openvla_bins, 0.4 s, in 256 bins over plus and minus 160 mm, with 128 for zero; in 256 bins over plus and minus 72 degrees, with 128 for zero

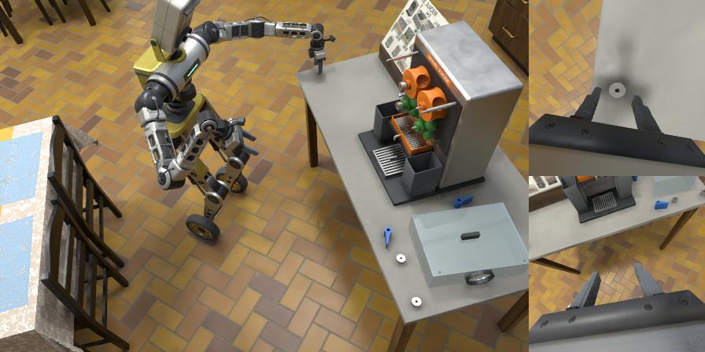R -38 -111 1598, 73 33 60, 15 78 -61, 60. L 273 -556 2242, 12 59 80, 23 76 -60, 56. Base. Camera 1538, -12 -59 -80

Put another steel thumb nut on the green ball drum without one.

128 128 128 128 128 128 139 130 133 134 128 128 128 129 128 128 128
